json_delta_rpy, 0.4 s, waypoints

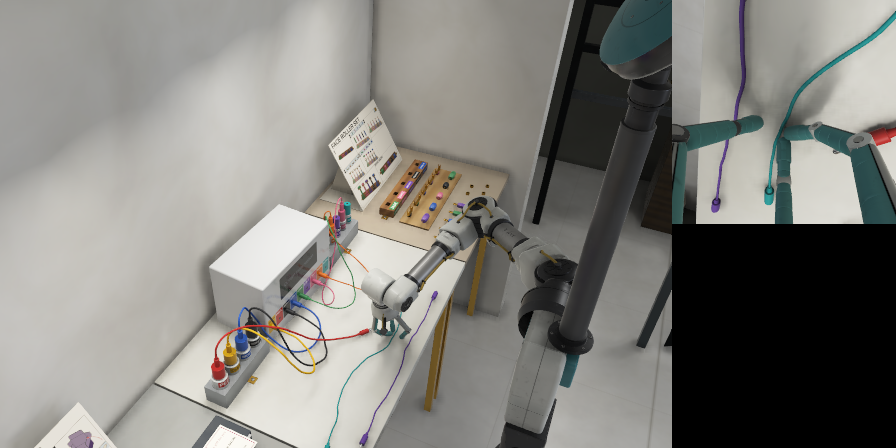R 455 -289 871, -6 -33 -94, 98 -18 0, 17, tips 0 -31 200, 6 3 199, -6 3 200. Base. Camera 20 981 2341, 35 -70 -62, -90 -44 0

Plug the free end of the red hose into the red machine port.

{"arm": {"position": {"x": 61.3, "y": 16.3, "z": 68.2}, "rotation": {"roll": -3.2, "pitch": -0.3, "yaw": -8.4}, "grip": 0.09, "thumb": {"thumb_x": 0.0, "thumb_y": 0.5, "thumb_z": 0.1}, "index": {"index_x": -0.4, "index_y": -0.1, "index_z": -0.1}, "middle": {"middle_x": 0.6, "middle_y": -0.4, "middle_z": -0.2}}}
